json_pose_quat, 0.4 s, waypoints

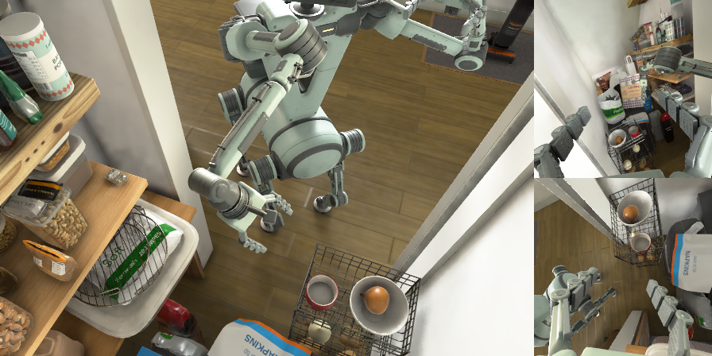R 599 -317 851, 9 49 -87, 45 -80 -40, 91. L 414 123 1153, 52 -85 -7, -85 -51 -11, 116. Camera 967 -486 1627, -53 22 -82, 37 93 1
{"right": {"position": [0.599, -0.317, 0.851], "rotation": [0.237, -0.943, -0.212, -0.101], "gripper": 0.091}, "left": {"position": [0.414, 0.123, 1.153], "rotation": [0.301, 0.617, -0.393, 0.612], "gripper": 0.116}}

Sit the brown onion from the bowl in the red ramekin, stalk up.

{"right": {"position": [0.700, -0.222, 0.771], "rotation": [0.263, -0.930, -0.215, -0.141], "gripper": 0.084}, "left": {"position": [0.414, 0.122, 1.153]}}
